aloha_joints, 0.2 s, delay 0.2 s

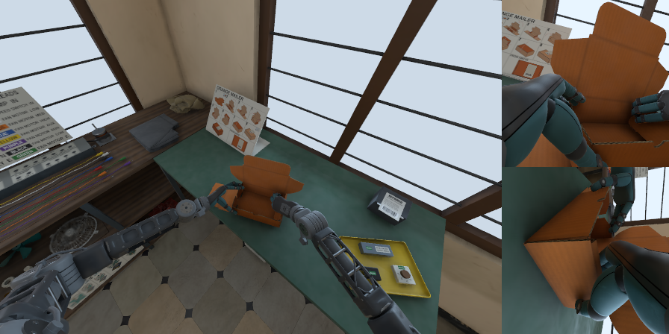R joints 46 17 -68 78 49 -30 -59, 621 74 43, 71 10 -70, -12 99 3, 23, tips 14 28 123, 21 65 124, 4 68 124, -12 67 122. L joints -5 52 -21 102 121 -6 -24, 536 254 62, 37 -75 -55, -92 -22 -31, 96, tips 15 11 123, 21 -102 125, 4 -106 125, -13 -109 121. Torso joints 385. Base. Camera 229 35 725, 58 29 -76, 45 -89 0
[-0.086, 0.905, -0.370, 1.776, 2.114, -0.102, -0.412, 1.00, 0.015, 0.011, 0.123, 0.021, -0.102, 0.125, 0.004, -0.106, 0.125, -0.013, -0.109, 0.121, 0.811, 0.301, -1.185, 1.360, 0.862, -0.516, -1.035, 0.24, 0.014, 0.028, 0.123, 0.021, 0.065, 0.124, 0.004, 0.068, 0.124, -0.012, 0.067, 0.122, 0.385, 0.000, 0.000, 0.000]

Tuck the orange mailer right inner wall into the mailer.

[-0.066, 0.913, -0.399, 1.760, 2.124, -0.122, -0.392, 0.89, 0.015, 0.008, 0.123, 0.021, -0.106, 0.124, -0.011, -0.103, 0.125, -0.002, -0.098, 0.123, 0.801, 0.320, -1.190, 1.351, 0.942, -0.460, -1.082, 0.01, 0.018, 0.042, 0.121, 0.021, 0.060, 0.123, 0.004, 0.064, 0.124, -0.012, 0.064, 0.122, 0.384, 0.000, 0.000, 0.000]
